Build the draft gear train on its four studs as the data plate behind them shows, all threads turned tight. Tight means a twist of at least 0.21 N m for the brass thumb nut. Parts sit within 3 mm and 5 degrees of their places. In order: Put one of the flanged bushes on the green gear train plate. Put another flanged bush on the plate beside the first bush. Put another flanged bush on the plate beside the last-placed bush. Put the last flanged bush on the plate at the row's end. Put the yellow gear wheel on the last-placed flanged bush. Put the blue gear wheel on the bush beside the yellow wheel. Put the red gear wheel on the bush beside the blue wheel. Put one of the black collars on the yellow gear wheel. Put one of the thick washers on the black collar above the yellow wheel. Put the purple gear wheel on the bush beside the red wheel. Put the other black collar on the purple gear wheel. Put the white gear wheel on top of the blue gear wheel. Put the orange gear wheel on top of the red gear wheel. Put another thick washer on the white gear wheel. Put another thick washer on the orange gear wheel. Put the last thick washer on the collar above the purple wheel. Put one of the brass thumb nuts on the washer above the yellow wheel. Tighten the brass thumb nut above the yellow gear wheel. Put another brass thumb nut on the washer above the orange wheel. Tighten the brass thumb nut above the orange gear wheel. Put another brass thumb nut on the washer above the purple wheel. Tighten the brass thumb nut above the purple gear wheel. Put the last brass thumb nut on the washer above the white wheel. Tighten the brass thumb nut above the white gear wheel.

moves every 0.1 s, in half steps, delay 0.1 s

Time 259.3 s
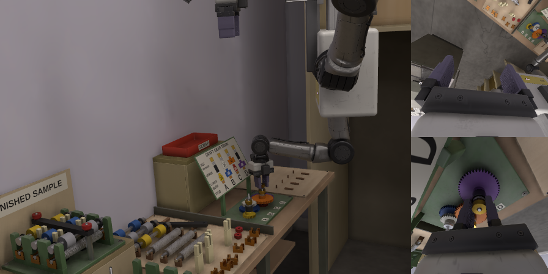C513 R546671726500600500598500521025e625633707 L513508557500600500517500599094e585485525

R498500502500564500500
R498500502500532500500
R500500502500510500500
hold
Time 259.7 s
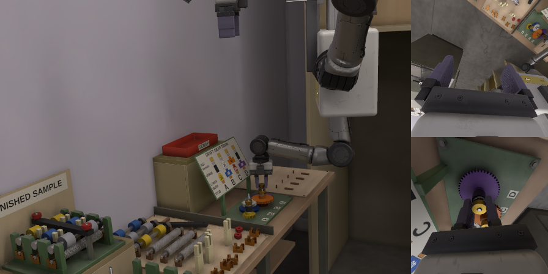C513 R546671726500600500598500482025e623632698 L513508557500600500517500599094e585485525

hold
R500500502500498500511
hold
hold
hold
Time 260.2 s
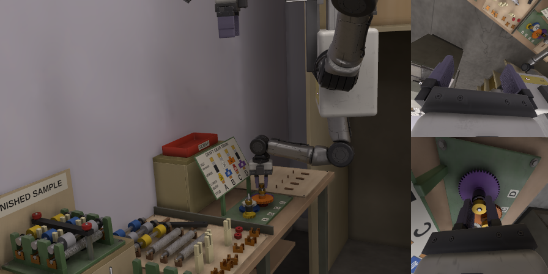C513 R546671726500600500598500482032e623632698 L513508557500600500517500599094e585485525

hold
hold
R498498498500484500500
R498498500500442500500
